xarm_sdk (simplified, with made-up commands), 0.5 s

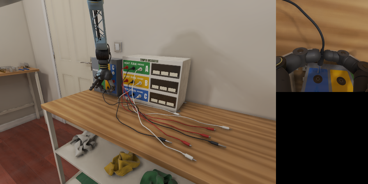R 729 366 880, 5 0 -100, -7 100 -1, 4, tips 0 -15 156, 30 125 157, 0 12 159, -30 124 158. Camera 39 -326 1222, 81 49 -33, 53 -85 3
arm.set_servo_cartesian([728.7, 366.4, 880.3, -179.6, 2.8, -175.7])
arm.set_gripper_position(20)
arm.move_thumb(0.0, -14.7, 156.5)
arm.move_index(30.3, 124.6, 157.1)
arm.move_middle(0.0, 12.2, 158.8)
arm.move_ring(-30.3, 123.8, 157.8)

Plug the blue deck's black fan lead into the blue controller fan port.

arm.set_servo_cartesian([736.1, 366.0, 877.1, -179.8, 3.3, -175.7])
arm.set_gripper_position(0)
arm.move_thumb(0.0, 4.5, 143.9)
arm.move_index(30.3, 126.0, 155.9)
arm.move_middle(0.0, -18.6, 136.6)
arm.move_ring(-30.3, 126.0, 155.5)
